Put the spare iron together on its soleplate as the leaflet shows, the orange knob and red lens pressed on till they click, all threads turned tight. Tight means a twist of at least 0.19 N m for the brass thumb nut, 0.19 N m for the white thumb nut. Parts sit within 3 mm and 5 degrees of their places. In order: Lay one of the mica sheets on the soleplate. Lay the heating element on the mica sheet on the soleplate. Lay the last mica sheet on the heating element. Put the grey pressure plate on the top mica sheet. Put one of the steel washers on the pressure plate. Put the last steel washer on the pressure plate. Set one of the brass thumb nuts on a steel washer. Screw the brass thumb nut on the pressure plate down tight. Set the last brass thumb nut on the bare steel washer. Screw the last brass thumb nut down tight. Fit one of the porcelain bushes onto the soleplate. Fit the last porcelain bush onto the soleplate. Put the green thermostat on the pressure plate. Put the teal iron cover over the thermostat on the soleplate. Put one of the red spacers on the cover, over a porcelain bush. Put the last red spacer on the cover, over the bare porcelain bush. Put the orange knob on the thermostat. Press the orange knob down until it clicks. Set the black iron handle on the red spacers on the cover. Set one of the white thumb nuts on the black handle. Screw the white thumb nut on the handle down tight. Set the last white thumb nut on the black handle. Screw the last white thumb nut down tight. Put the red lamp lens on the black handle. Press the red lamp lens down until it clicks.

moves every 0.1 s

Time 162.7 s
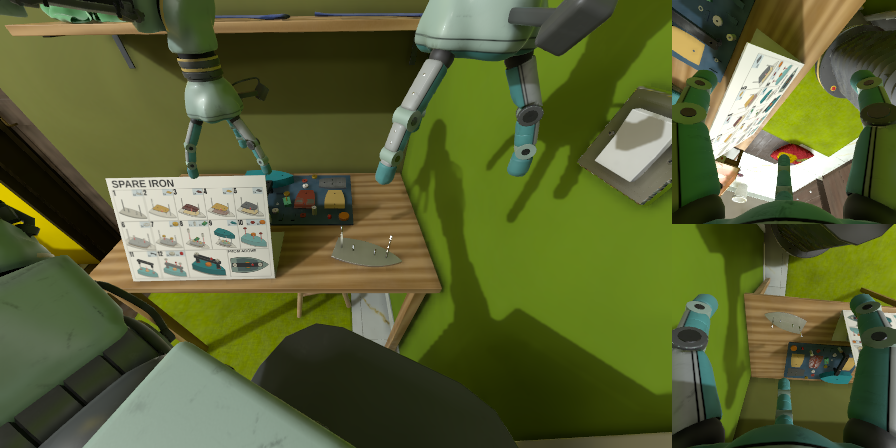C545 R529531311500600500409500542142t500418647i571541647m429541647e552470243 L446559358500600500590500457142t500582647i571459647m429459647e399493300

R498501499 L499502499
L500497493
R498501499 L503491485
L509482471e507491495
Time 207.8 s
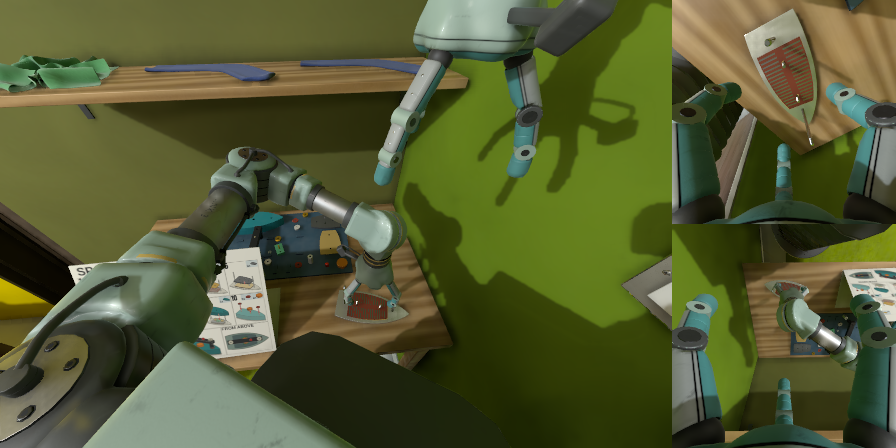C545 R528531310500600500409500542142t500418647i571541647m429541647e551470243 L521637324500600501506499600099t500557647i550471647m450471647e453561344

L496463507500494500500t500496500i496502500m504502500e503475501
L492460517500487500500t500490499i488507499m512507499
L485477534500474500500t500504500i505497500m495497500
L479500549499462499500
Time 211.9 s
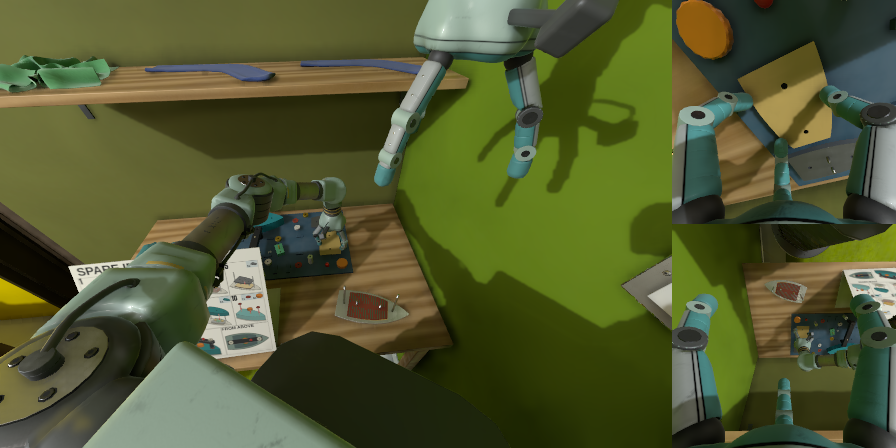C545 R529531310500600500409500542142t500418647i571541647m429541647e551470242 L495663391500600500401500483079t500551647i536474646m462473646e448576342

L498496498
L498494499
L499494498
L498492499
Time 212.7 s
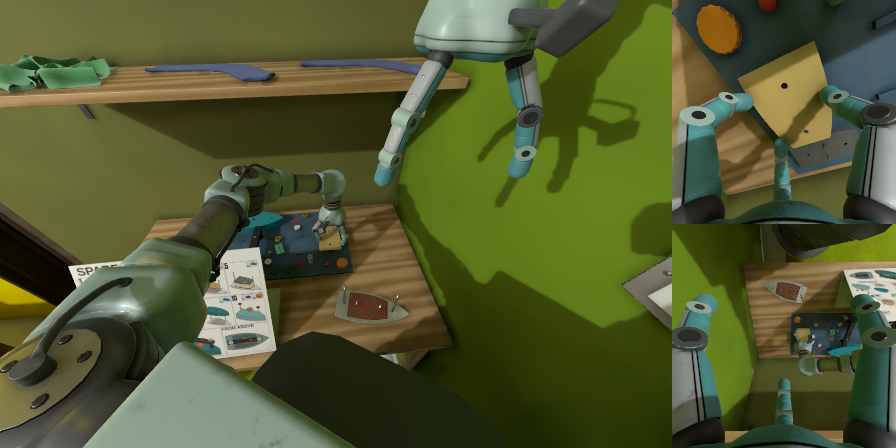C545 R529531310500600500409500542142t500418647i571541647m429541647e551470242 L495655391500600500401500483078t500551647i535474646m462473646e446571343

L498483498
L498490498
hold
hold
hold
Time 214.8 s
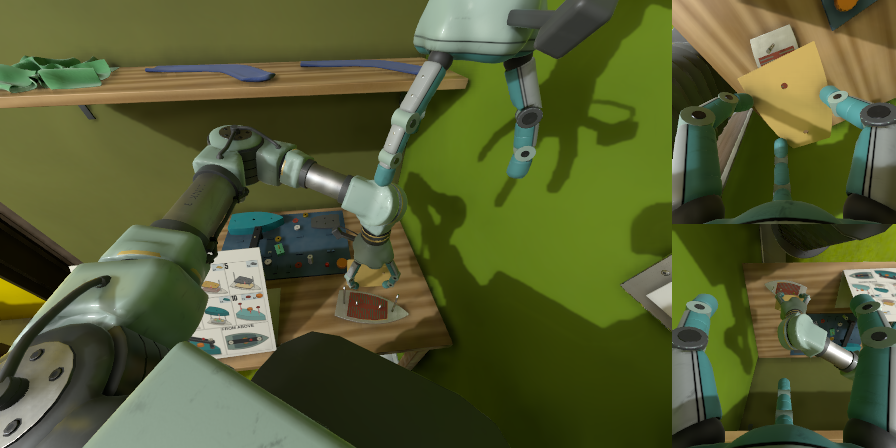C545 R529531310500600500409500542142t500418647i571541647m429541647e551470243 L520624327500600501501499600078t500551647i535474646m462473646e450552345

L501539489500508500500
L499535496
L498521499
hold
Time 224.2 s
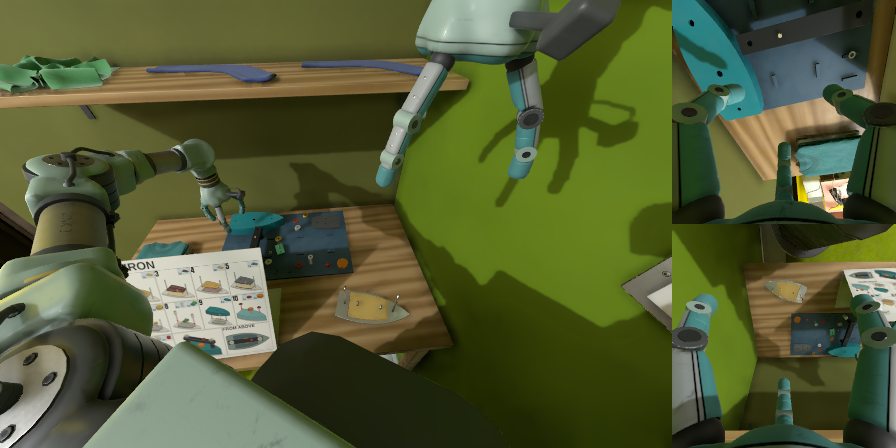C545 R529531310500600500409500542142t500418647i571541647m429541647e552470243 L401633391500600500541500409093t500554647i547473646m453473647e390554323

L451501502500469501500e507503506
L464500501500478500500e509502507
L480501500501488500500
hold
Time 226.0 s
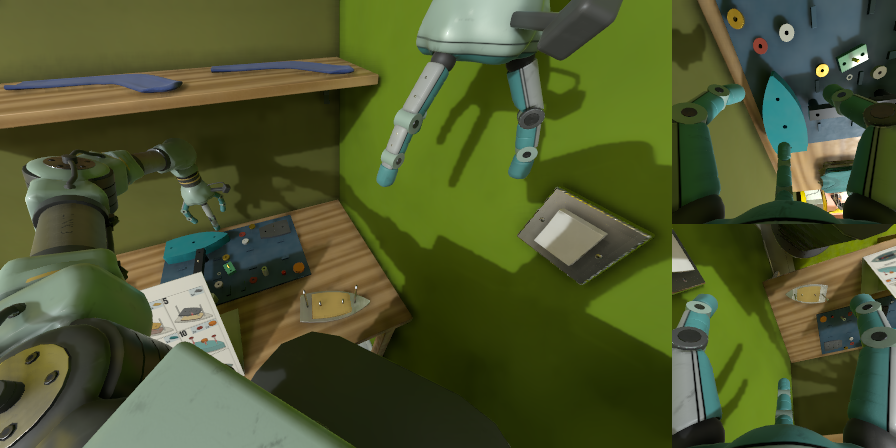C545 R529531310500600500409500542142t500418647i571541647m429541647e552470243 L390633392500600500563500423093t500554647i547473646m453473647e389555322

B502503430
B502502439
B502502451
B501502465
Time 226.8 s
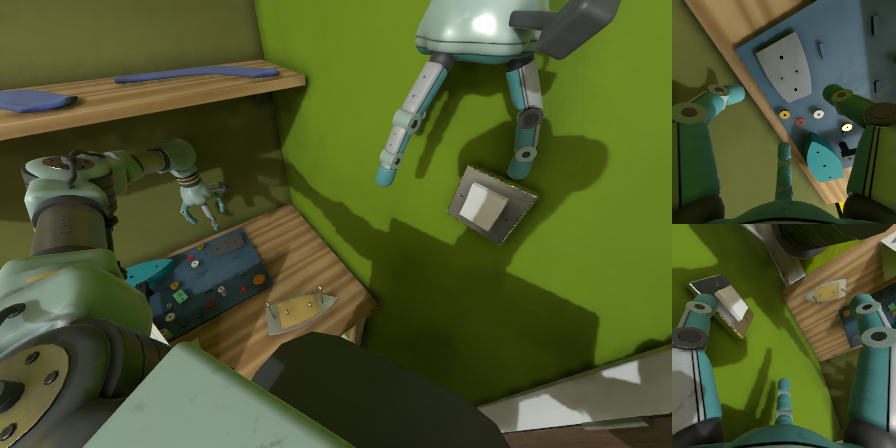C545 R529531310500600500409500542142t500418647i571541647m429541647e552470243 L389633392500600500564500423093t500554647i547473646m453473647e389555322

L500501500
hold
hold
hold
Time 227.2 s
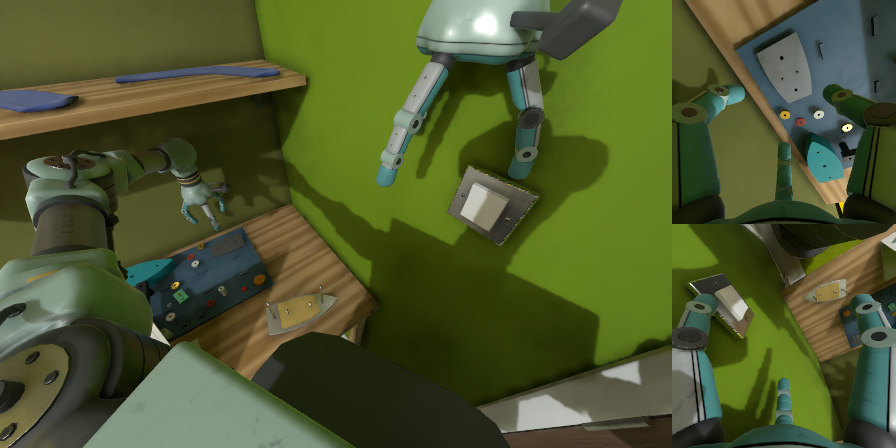C545 R529531310500600500409500542142t500418647i571541647m429541647e552470243 L390633392500600500563500423093t500554647i547473646m453473647e389555322

hold
R498501498 L501509500
L503518502
L504531503500501500500
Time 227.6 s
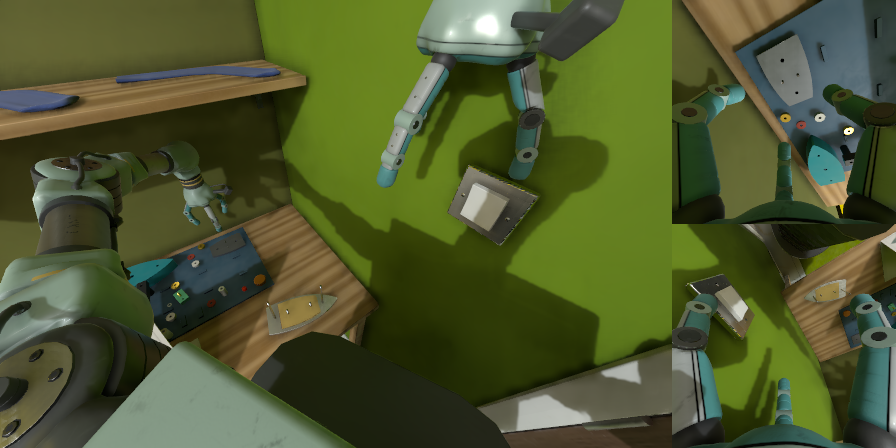C545 R529531310500600500409500542142t500418647i571541647m429541647e552470243 L391636393500600500564500423093t500554647i547473646m453473647e390556323

L503539502
L501544500
L500542499
R497501499 L499535499
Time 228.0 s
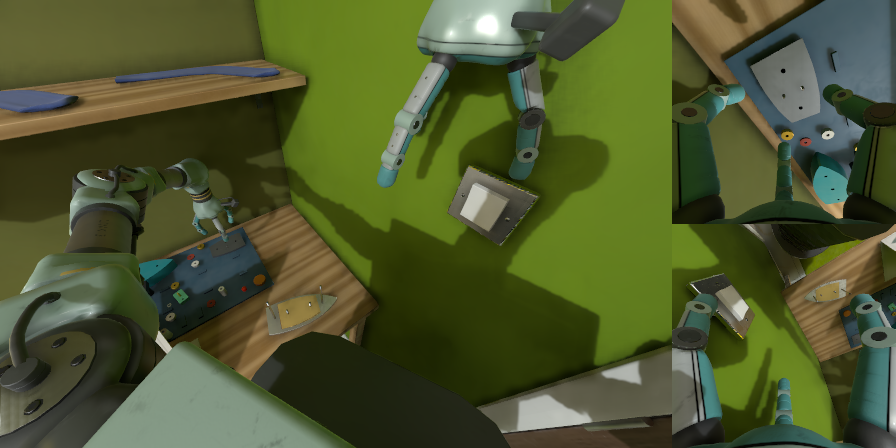C545 R529531310500600500409500542142t500418647i571541647m429541647e552470242 L391650393500600500563500422093t500554647i547473646m453473647e395563326

L499526499
L499515499
L499508498
hold
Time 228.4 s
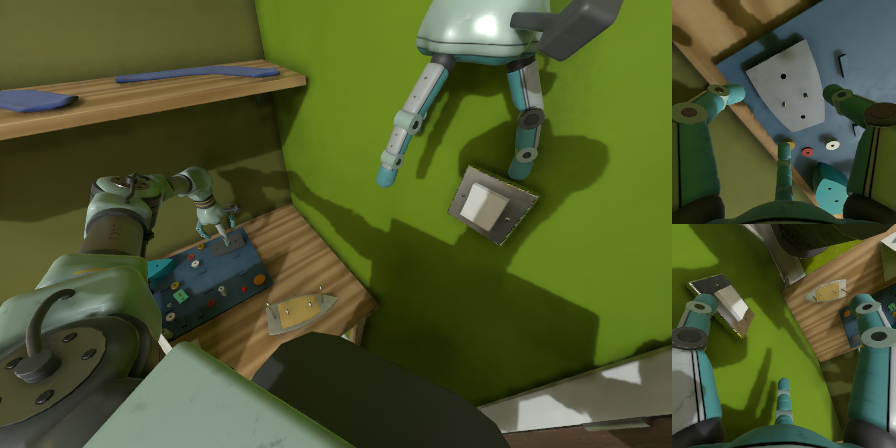C545 R529531310500600500409500542142t500418647i571541647m429541647e552470242 L391655393500600500563500422093t500554647i547473646m453473647e398568328

hold
hold
R498501499 L499507499
L500514500500500499500
L500520500
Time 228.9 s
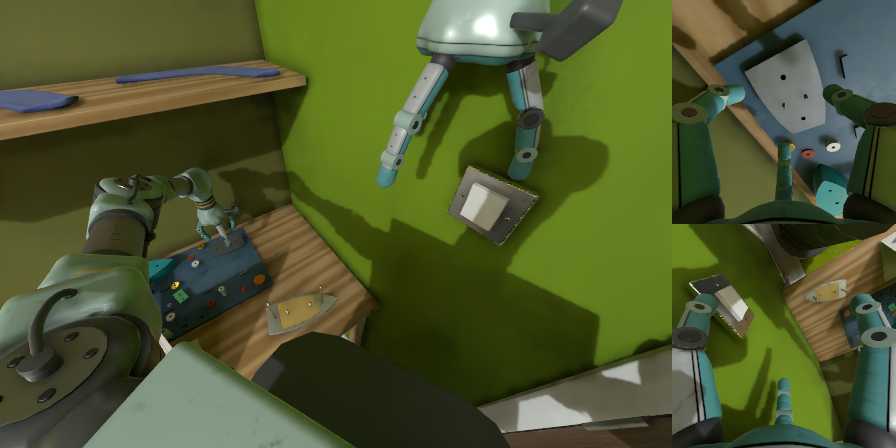C545 R529531310500600500409500542142t500418647i571541647m429541647e552470243 L391657393500600500563500422093t500554647i547473646m453473647e399569328

L500521499
L500519498
L500514498
L499508498
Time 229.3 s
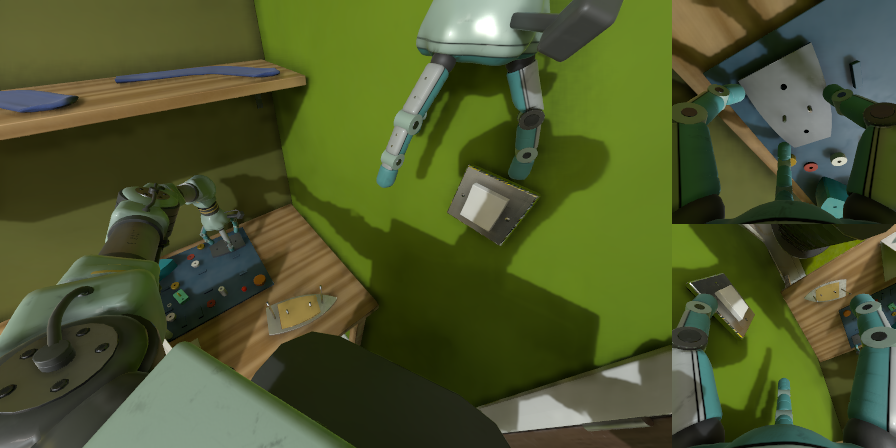C545 R529531310500600500409500542142t500418647i571541647m429541647e552470242 L392663393501600500563500422093t500554647i547473646m453473647e403575329

hold
L499503498t500499500
Lt500498500m501500500
Lt500497500
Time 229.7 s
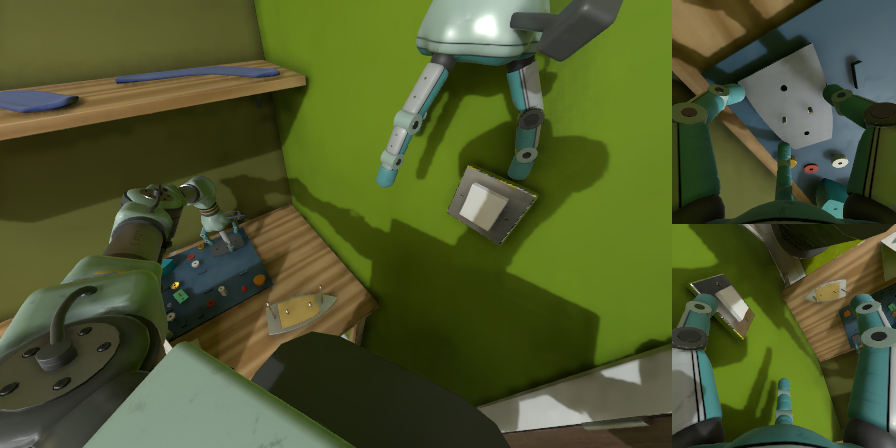C545 R529531310500600500409500542142t500418647i571541647m429541647e552470243 L391663393501600500563500422093t500554646i547473646m453473647e403576330

Lt500489500i494503500m506503500
Lt500477499i489506500m510506500
Lt500472497i486508500m514508500
Lt500470495i484511499m515511499
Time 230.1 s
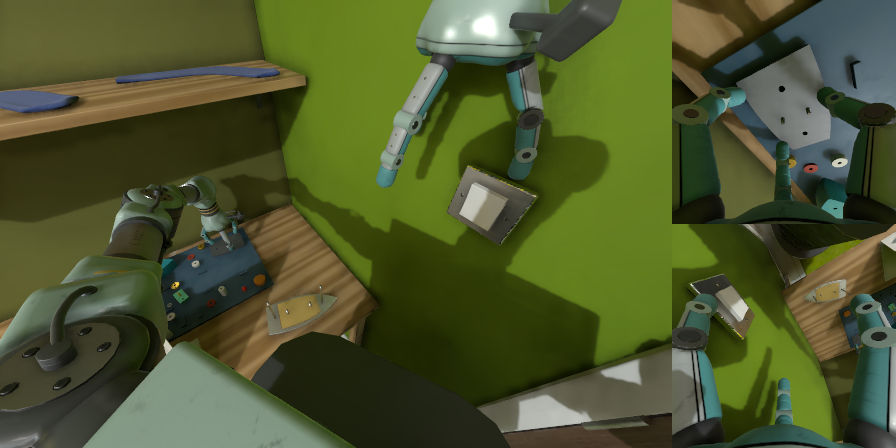C545 R529531310500600500409500542142t500418647i571541647m429541647e552470243 L391663393501600500563499422086t500547647i544470647m455471647e403576330

Lt500468492i484517498m517516497
Lt500467490i486522497m515521497
Lt500467490i488526497m513525497
hold
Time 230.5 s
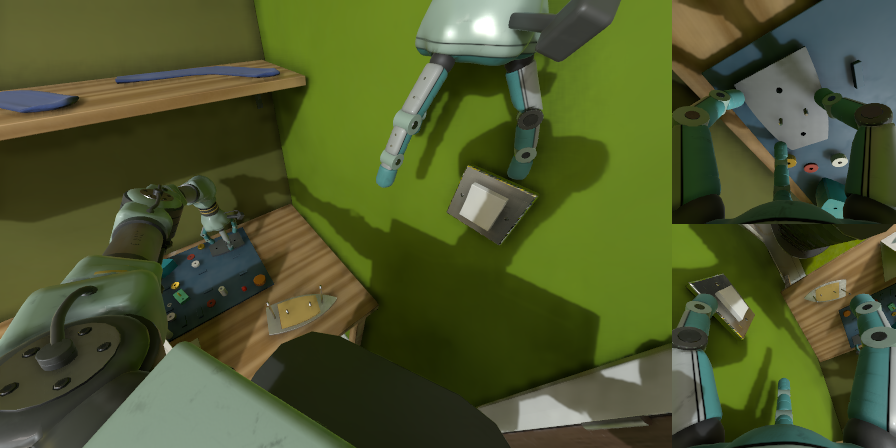C545 R529531310500600500409500542142t500418647i571541647m429541647e552470243 L391663394501600500563500422086t500545648i543468647m456469647e403576330

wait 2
L500503498
L500501499
L499500499
L499498499
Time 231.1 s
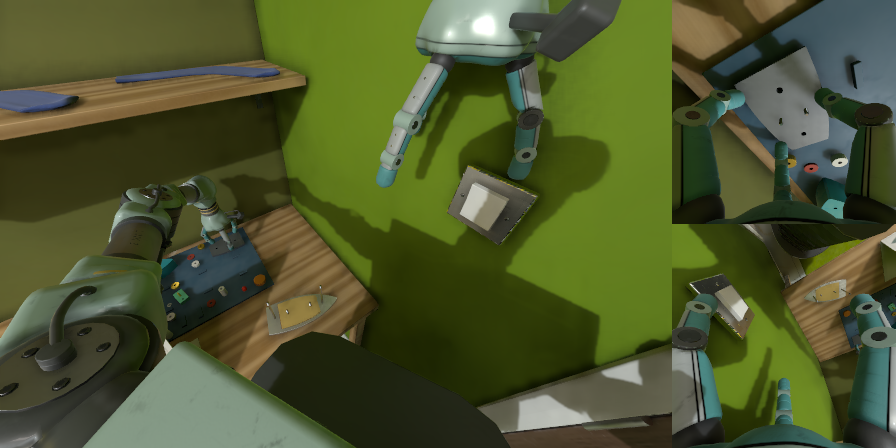C545 R529531310500600500409500542142t500418647i571541647m429541647e552470243 L391663393501600500563500422085t500545648i542469647m456470647e403575330

L499496498
L499494498
L499491498
L499490498
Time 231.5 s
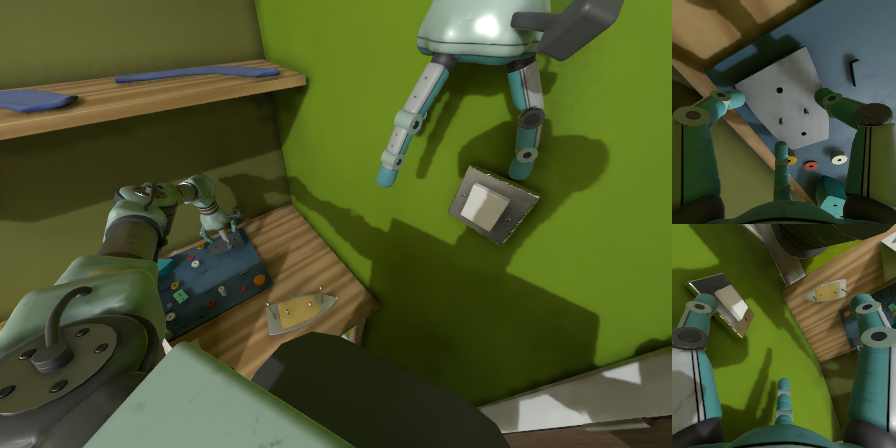C545 R529531310500600500409500542142t500418647i571541647m429541647e552470242 L391661393500600500563500422085t500545648i542469647m456470647e402574329

L500487498
L500484498
L499480499
L499480499
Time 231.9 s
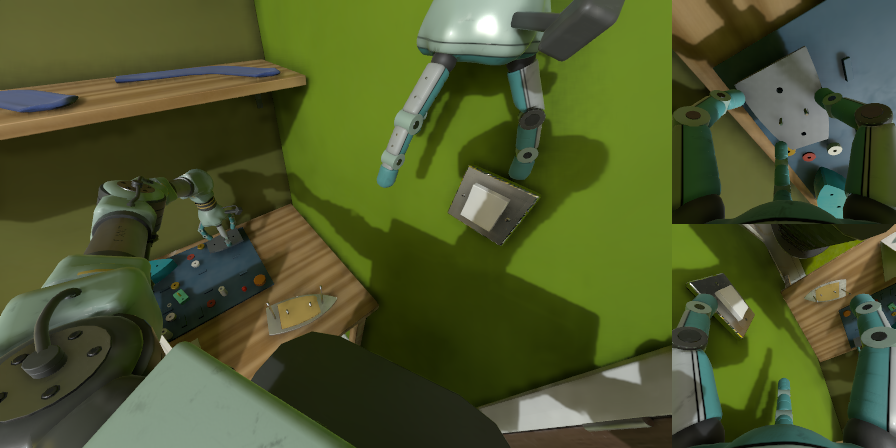C545 R529531310500600500409500542142t500418647i571541647m429541647e552470242 L391656393500600500563500422085t500545648i542469647m456470647e398569328

L499485499
hold
hold
hold
hold
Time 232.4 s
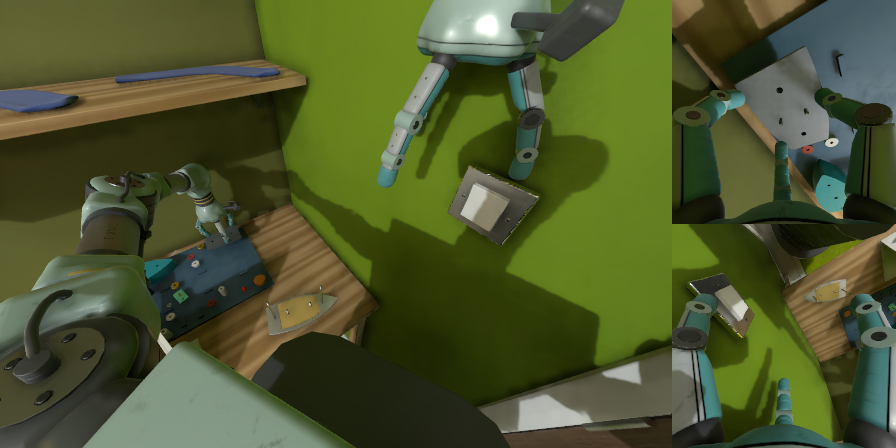C545 R529531310500600500409500542142t500418647i571541647m429541647e552470242 L391653393500600500563500422085t500545648i542469647m456470647e397567327

hold
L500500498
hold
L500500498
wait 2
L499494498
L499488498
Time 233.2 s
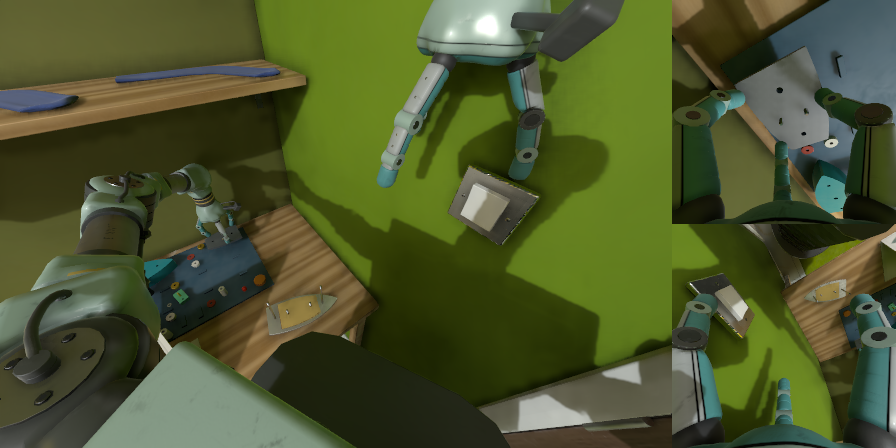C545 R529531310500600500409500542142t500418647i571541647m429541647e552470242 L392652393500600500563500422085t500545648i542469647m456470647e396567327

L499484498
L499485498
L500490498
hold
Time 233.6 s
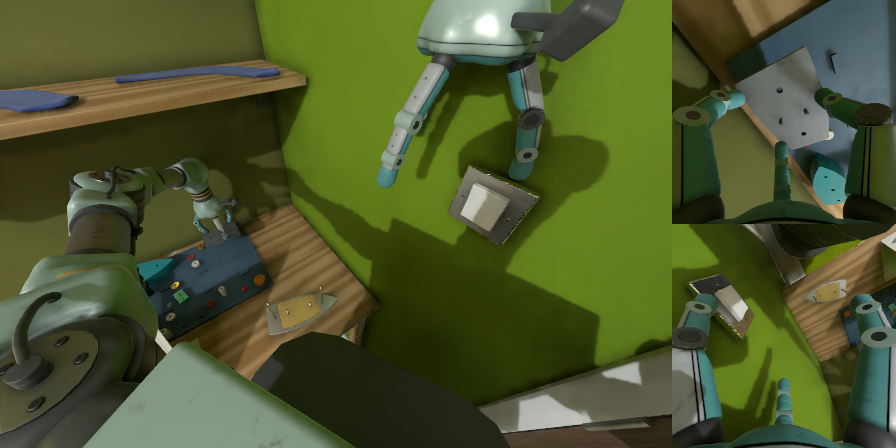C545 R529531310500600500409500542142t500418647i571541647m429541647e552470242 L392647393500600500563500422085t500545648i542469647m456470647e394563326

hold
hold
B499500501
B493504509
B481510525
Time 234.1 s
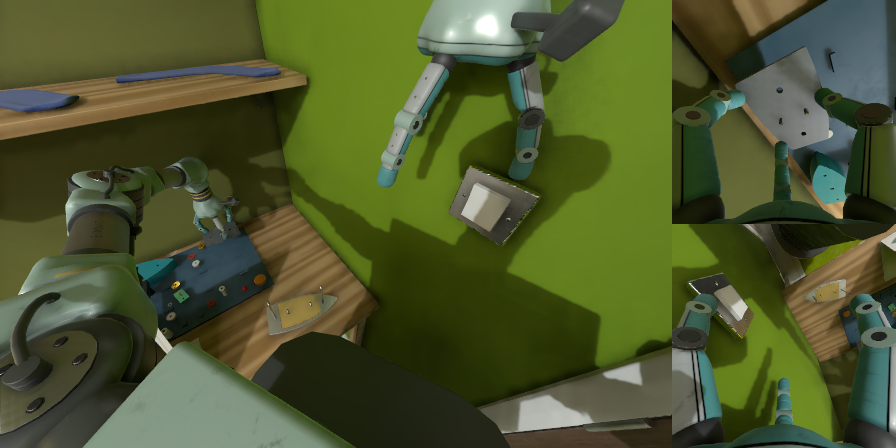C545 R529531310500600500409500542142t500418647i571541647m429541647e551470242 L392647393500600500563500422085t500545648i542469647m456470647e393563325

B467517543
B455522558
L493501496 B445527567
B441529570
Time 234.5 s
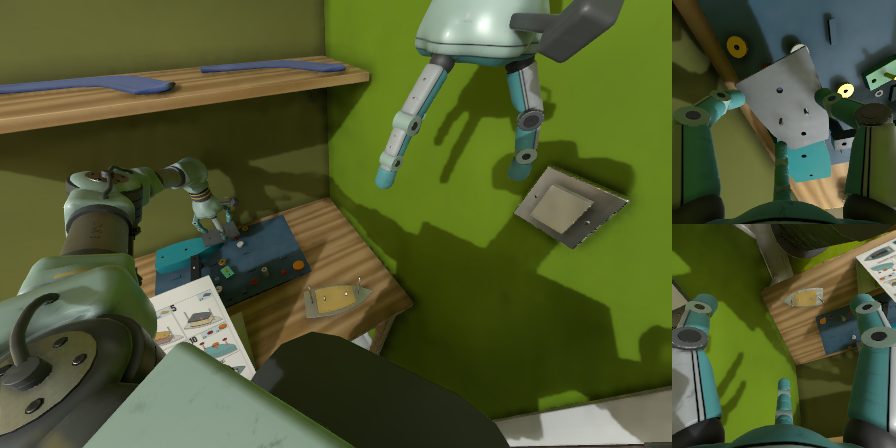C545 R530531310501600500409501542142t500418647i571541647m429541647e556470241 L393649392501600500563499422085t500545648i542469647m456470647e398563325

B446527567
B455522558
L513496501 B467516544
B481509527
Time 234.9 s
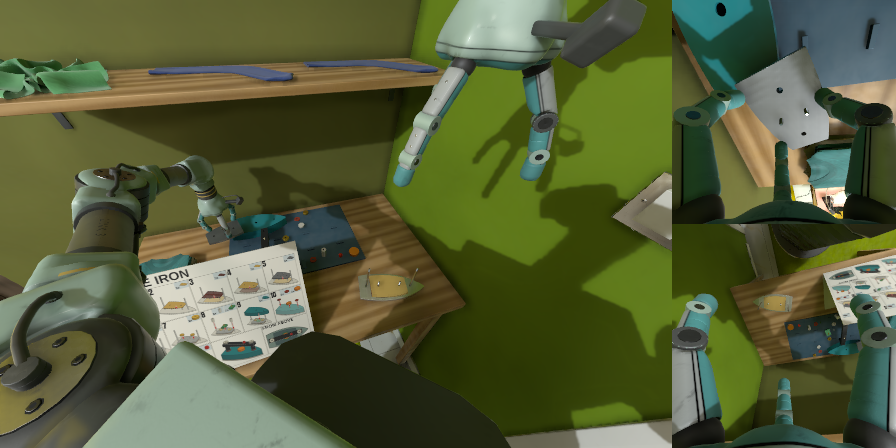C544 R535531312500600500409500542142t500418647i571541647m429541647e563471247 L398648396501600501563500422085t500545648i542469647m456470647e403564330

L503500501
hold
hold
hold
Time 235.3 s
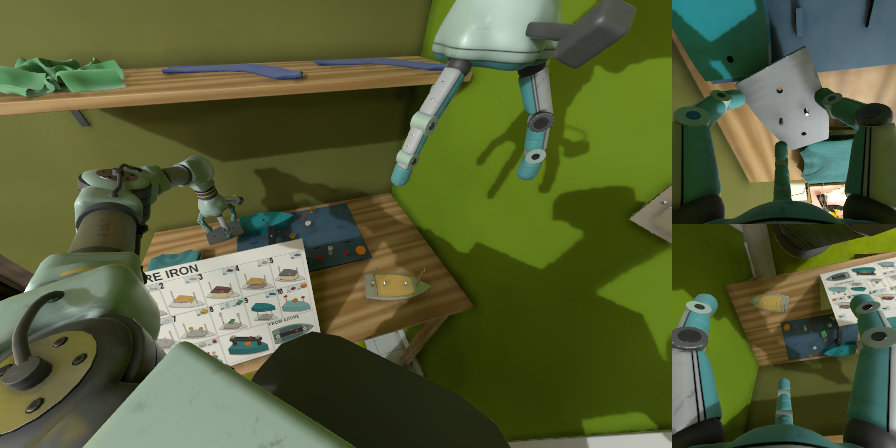C544 R534532312500600500409500542142t500418647i571541647m429541647e559471245 L396648395501600500563500422085t500545648i542469647m456470647e400564328

hold
hold
hold
hold
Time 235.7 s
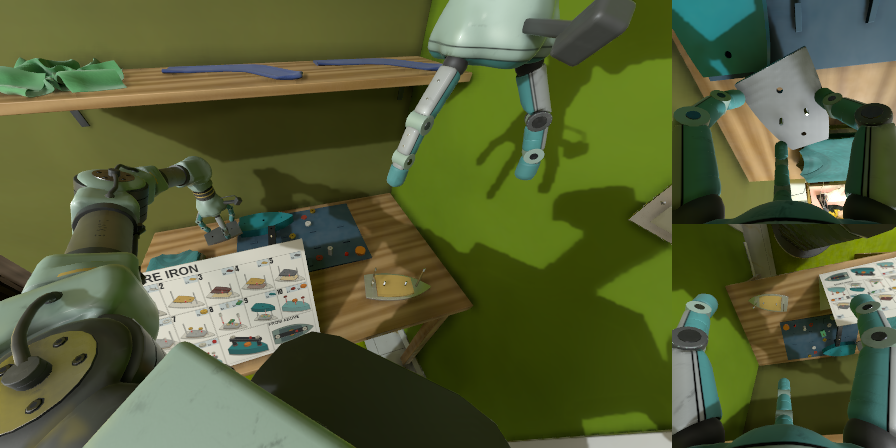C544 R533531312500600500409500542142t500418647i571541647m429541647e559471245 L395648395501600500563500422085t500545648i542469647m456470647e400564329

hold
hold
hold
hold
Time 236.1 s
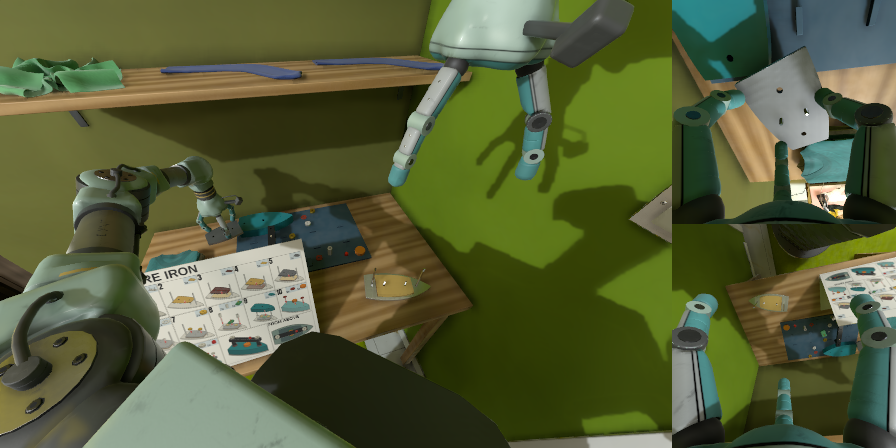C544 R533532312500600500409500542142t500418647i571541647m429541647e559471245 L396648395501600500563500422085t500545648i542469647m456470647e400564328

R500499496 L500496497
R500494497e498495505 L501491498e503493502
R501485498e498486505 L502482498e504485503
R502476499e498478505 L502473498e503476502
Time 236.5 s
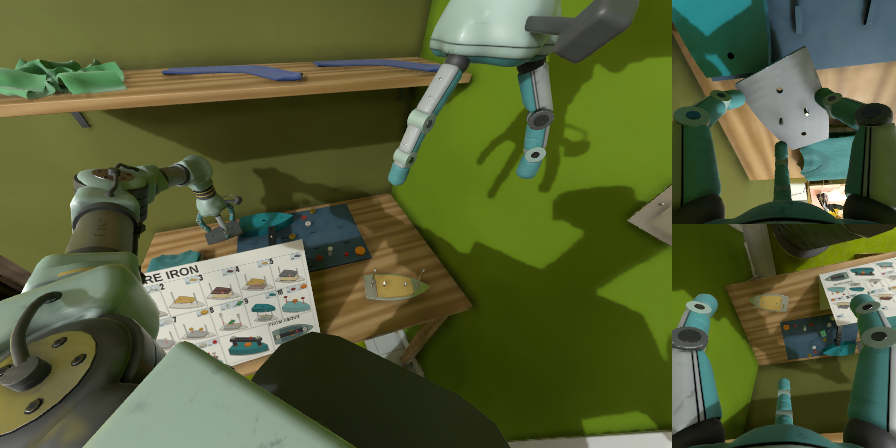C544 R533531312500600500409500542142t500418647i571541647m429541647e559471245 L396647395501600500563500422085t500545648i542469647m456470647e400563328

R502470498e497474504 L502467498e502471502
R501470497e497474504 L501468497e502472502
R500473497e497475504 L500470498e503473502
R500480497e498476506 L500477498e505477503
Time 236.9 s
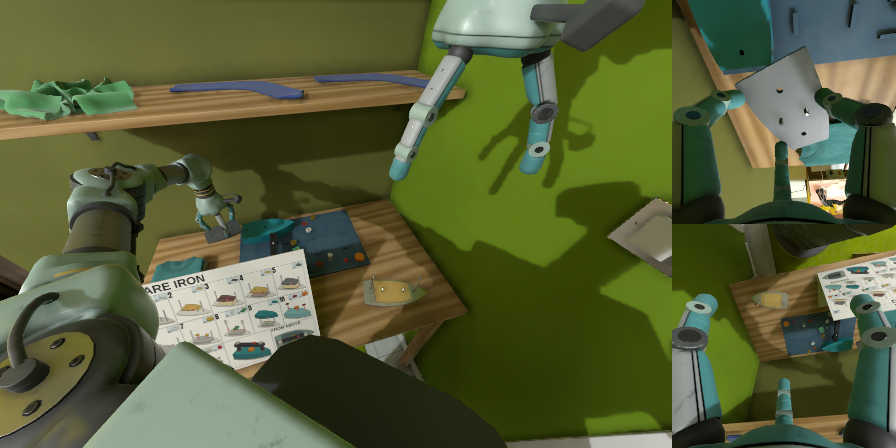C544 R533530312500600500409500542142t500418647i571541647m429541647e558471245 L396646395501600500563500422085t500545648i542469647m456470647e399563328

R501489498e499483506 Le507486503
L501495498
hold
hold
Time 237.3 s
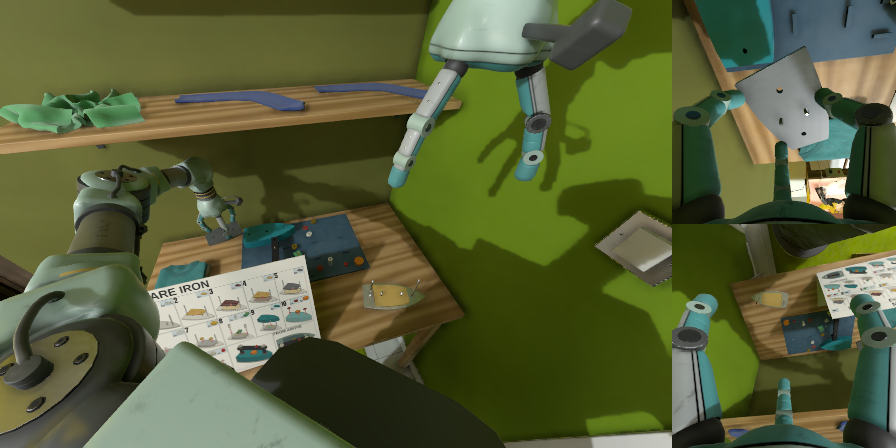C544 R533532312500600500409500542142t500418647i571541647m429541647e559471245 L396648395501600500563500422085t500545648i542469647m456470647e400564328

hold
R500500497
L502497497500501500500
L509497495500505500500
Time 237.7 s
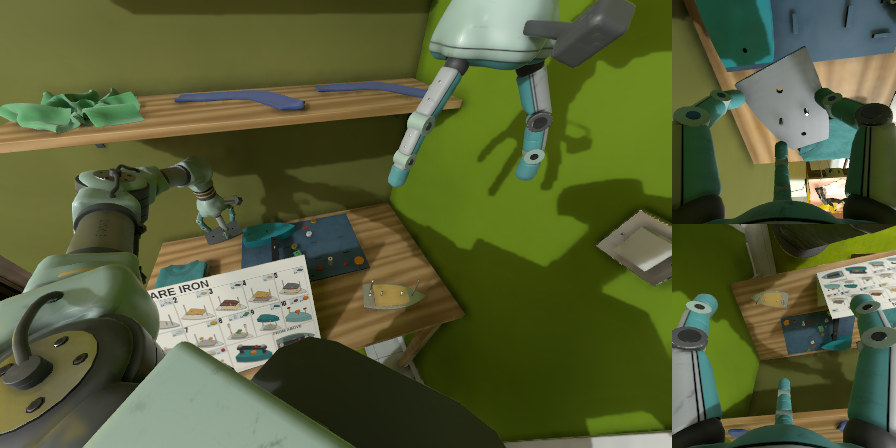C544 R533532312500600500409500542142t500418647i571541647m429541647e559471245 L396648395501600500563500422085t500545648i542469647m456470647e400564328

L518496492500512500500
L533495488500522500500
L545494484500532500500
L556493480500539500500
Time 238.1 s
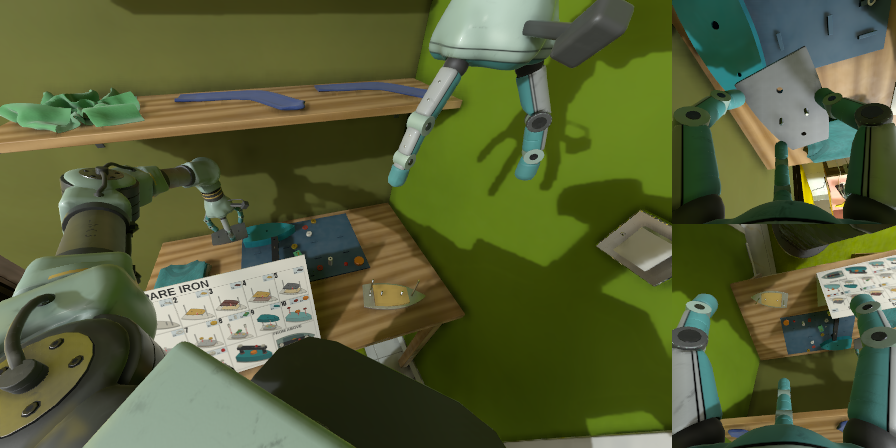C544 R533532312500600500409500542142t500418647i571541647m429541647e559471245 L405647392500600500544500410085t500545648i542469647m456470647e397562326

L562492478500544500500e499491500
L564493476500546500500e504492504
L566493476500547500500e508492506
L566493476500547499500
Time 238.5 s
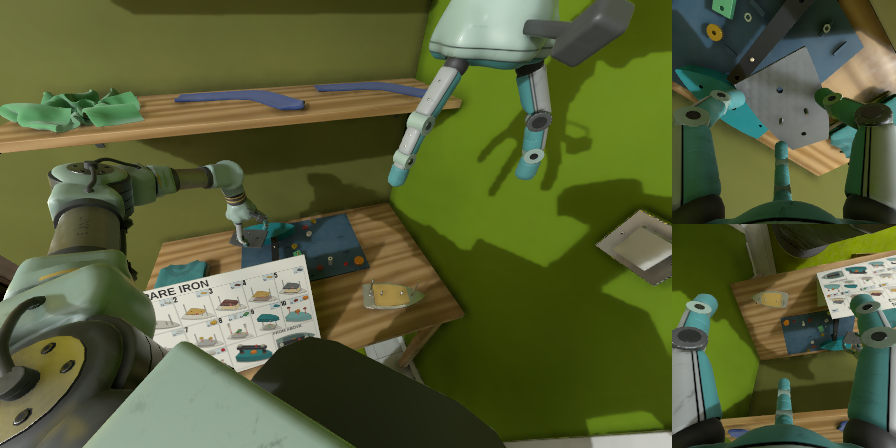C544 R533532312500600500409500542142t500418647i571541647m429541647e559471245 L426645385500600500491500400085t500545648i542469647m456470647e397559326

L566492477500547499500
L565493477500547500500
L565493477500546500500
L566493477500546500500
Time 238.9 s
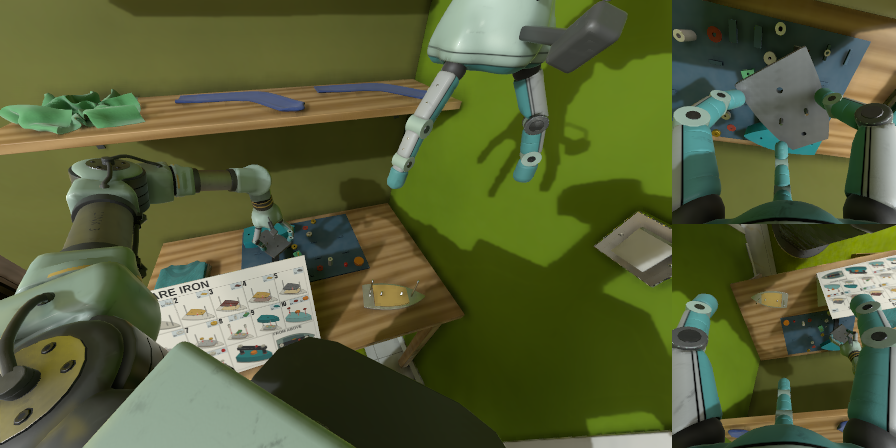C544 R533532312500600500409500542142t500418647i571541647m429541647e559471245 L449644377500600500439500421085t500545648i542469647m456470647e402559330

L566493476499546500500
L566493477500547500500e538499521
L566493477500547500500e542498521
L565493477500547500500e545499520
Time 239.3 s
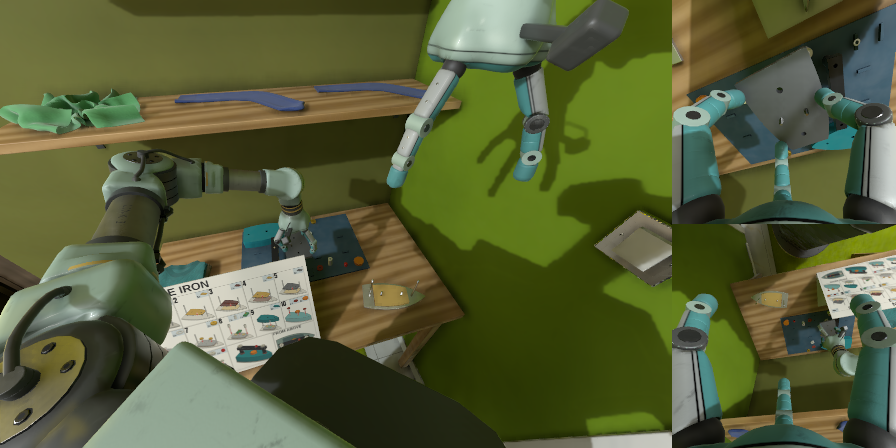C544 R533532312500600500409500542142t500418647i571541647m429541647e558471245 L472641370500600500406500466085t500545648i542469647m456470647e414559337

L565493476500546500500e546500518
L565493476500546500500e548502516
L566493477500546499500e553501515
L566493477500547499500e554504512
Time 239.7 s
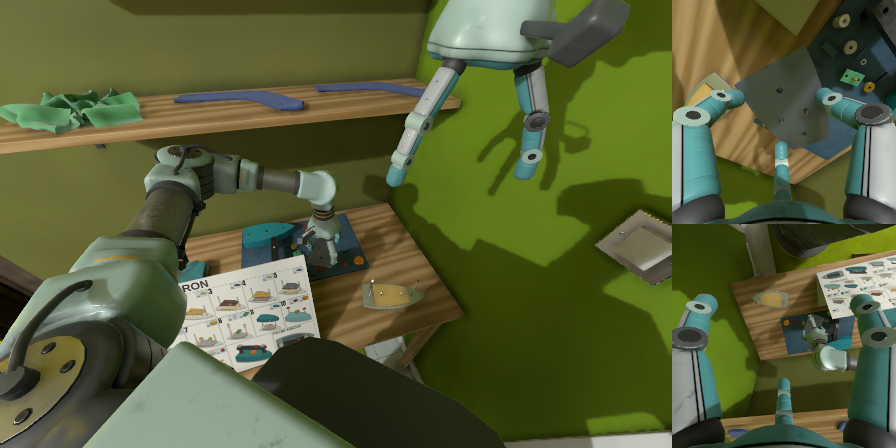C544 R532532312500600500409500542142t500418647i571541647m429541647e558471245 L494639362500600499402500522085t500545648i542469647m456470647e430560343

L566493477500547500500e558502510
L565493476500547500500
L565493477500547500500
L565493477500546499500
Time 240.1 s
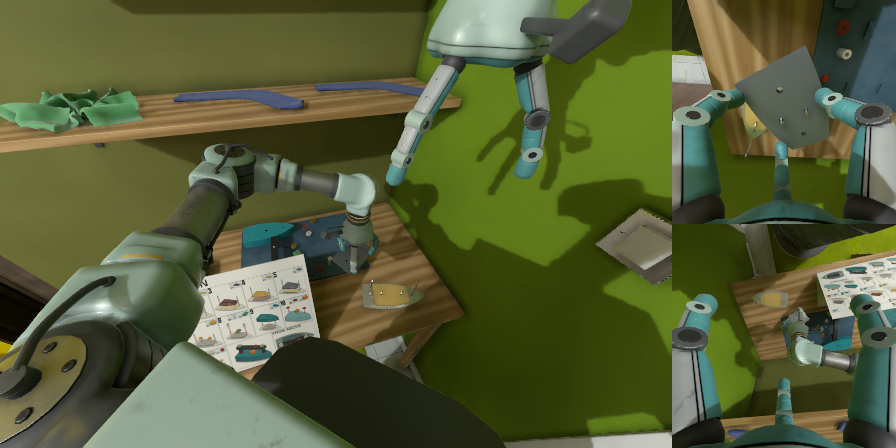C544 R532531312500600500409500542142t500418647i571541647m429541647e558471245 L517636355499600499430500571085t500545648i542469647m456470647e450560346

L565493477500546499500
L564498476500546499500
L561503478500544500500
L546519483500533500500
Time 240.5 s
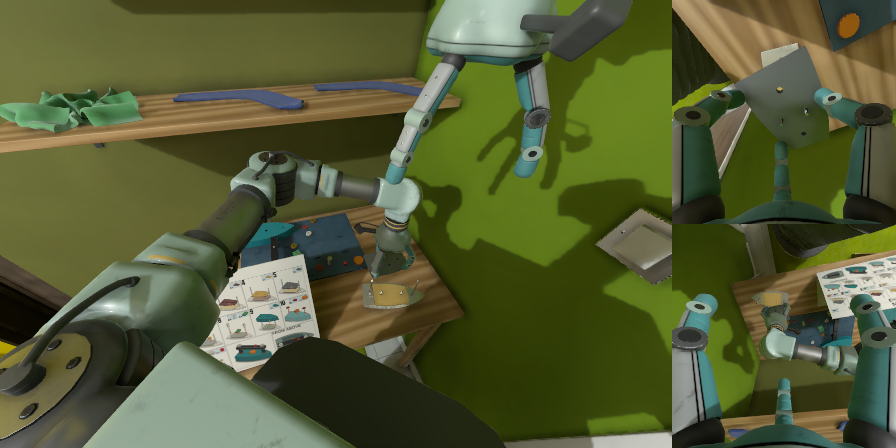C544 R532531312500600500409500542142t500418647i571541647m429541647e557471245 L539635347499600499478501597085t500545648i542469647m456470647e470564344

L527535489501519500500
L509540496501508499500
L501535499
L498520500
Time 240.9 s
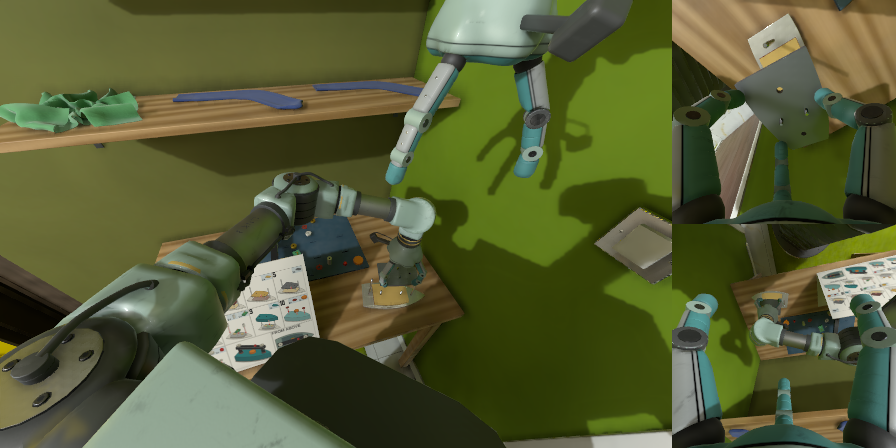C544 R532531312500600500409500542142t500418647i571541647m429541647e557471245 L546647345499600499495501600085t500546648i542469647m456470647e477574340

hold
hold
L500500498
hold
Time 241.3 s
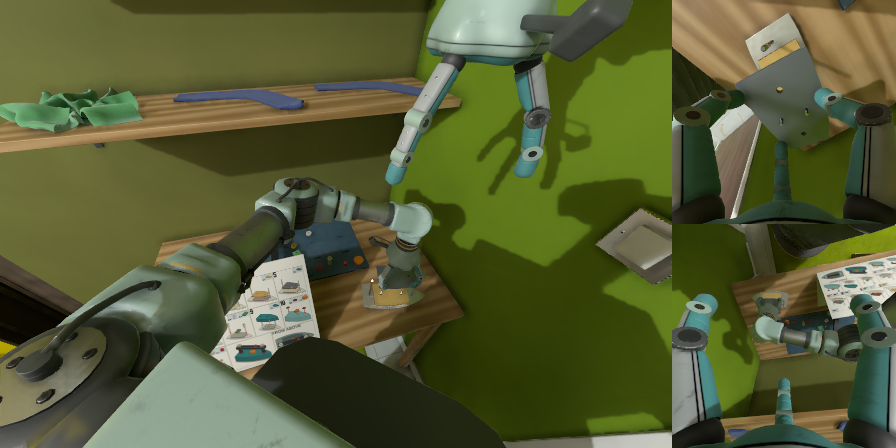C544 R532531312500600500409500542142t500418647i571541647m429541647e557471245 L546650345500600499495501600085t500545648i542469647m456470647e478576340

hold
L500506500501500501500
L501514501501500502500
L501525500
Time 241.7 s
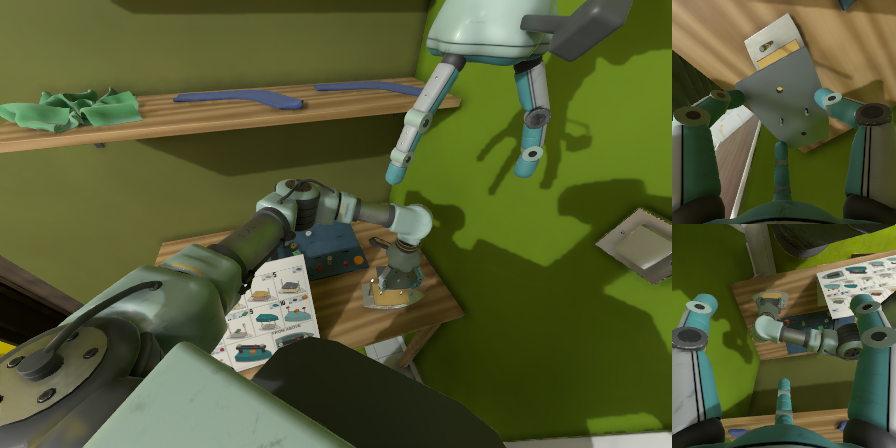C544 R532531312500600500409500542142t500418647i571541647m429541647e557471245 L546652345499600499495501600085t500545648i542469647m456470647e479577339

L501531499
L499536499
L499535499
L499530499
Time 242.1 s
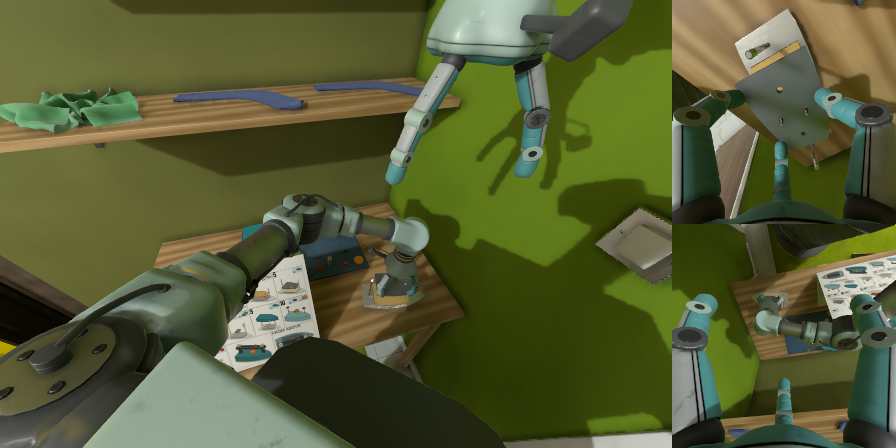C544 R532531312500600500409500542142t500418647i571541647m429541647e557471245 L546664345498600499495500600085t500546648i542469647m456470647e481585336

L500522498
L500513499
hold
hold
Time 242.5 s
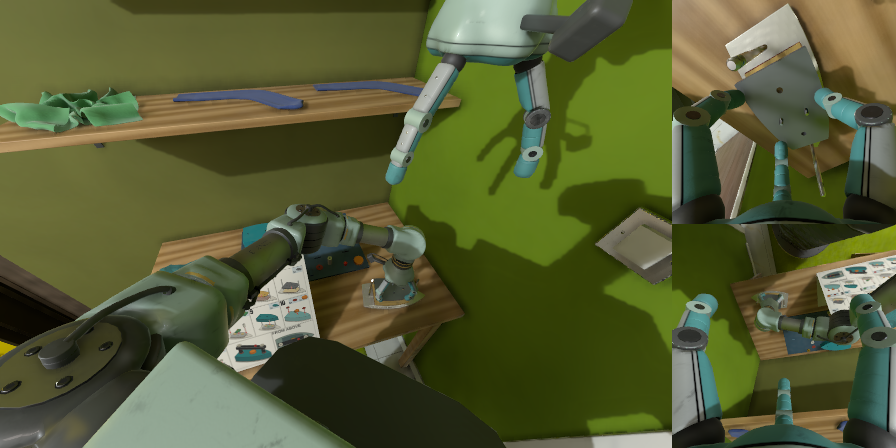C544 R532531312500600500409500542142t500418647i571541647m429541647e557471245 L546670345498600500495500600085t500546648i542469647m456470647e482589334

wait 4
L500498499
hold
hold
hold
L499502499
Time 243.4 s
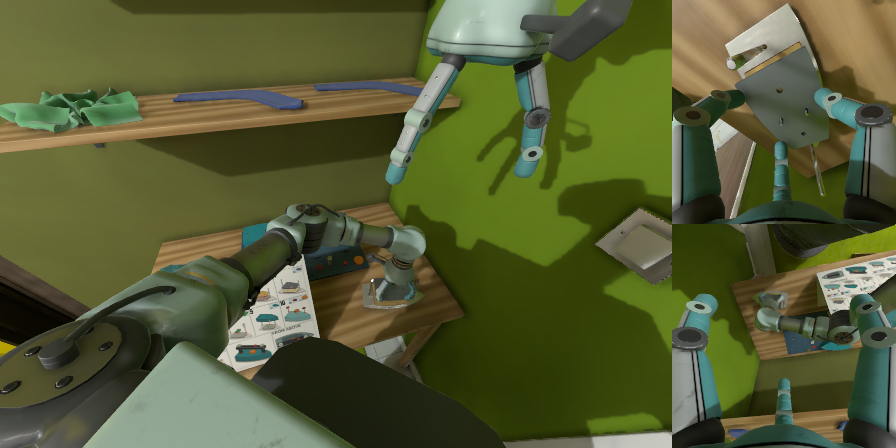C544 R532531312500600500409500542142t500418647i571541647m429541647e557471245 L546670345498600500495500600085t500545648i542469647m456470647e482589334

L498506498
L498508498501500499500
L499507498
hold
